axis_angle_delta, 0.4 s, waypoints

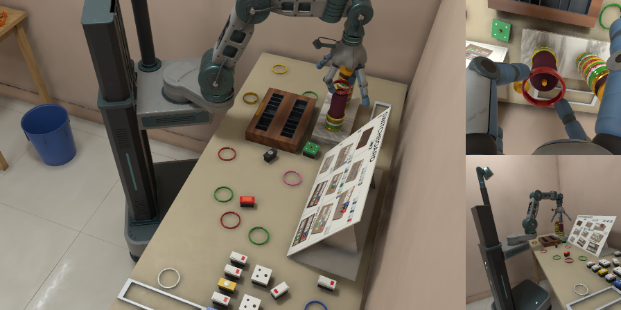R 558 -195 220, -1 0 -100, 90 43 -1, 55, tips 0 -37 157, 108 0 150, 0 37 157, -108 0 150. Base. Camera 82 -1279 1134, 8 67 -74, 99 -12 0

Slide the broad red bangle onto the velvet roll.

position: 0.2 0.0 -4.6; rotation: 0.03 -0.75 0.66 0.6; gripper: 4.0; thumb: 0.0 0.4 0.0; index: 0.0 0.0 0.0; middle: 0.0 -0.6 -0.2; ring: 0.0 0.0 0.0
base: 0.0 0.0 0.0
